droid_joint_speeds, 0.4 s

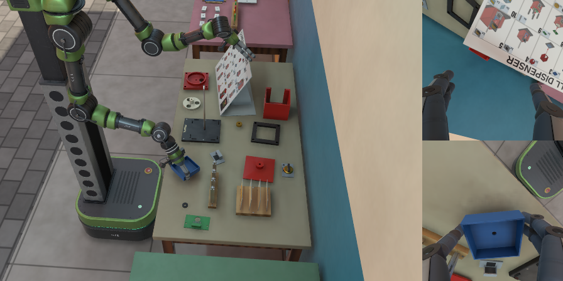R joints 6 -13 94 -25 -47 -127, 439 -278 48, 10 10 -99, -71 70 0, 89, tips 0 -53 145, 12 54 147, -12 54 147. L joints -6 24 93 -42 -100 -56, 706 251 344, 65 9 -76, -39 89 -23, 126, tips 0 75 145, 12 -74 147, -12 -74 147. Torso joints 752. Base. Camera 675 -1442 1538, -5 67 -74, 100 8 0

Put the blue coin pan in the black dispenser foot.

[-0.15, 0.03, 0.60, 0.26, -0.53, -0.46, 0.41, 0.000, 0.000, 0.000, 0.000, 0.000, 0.000, 0.000, 0.000, 0.000, 0.00, 0.00, 0.00, 0.00, 0.00, 0.00, 0.00, 0.000, 0.000, 0.000, 0.000, 0.000, 0.000, 0.000, 0.000, 0.000, 0.000, 0.000, 0.000, 0.000]
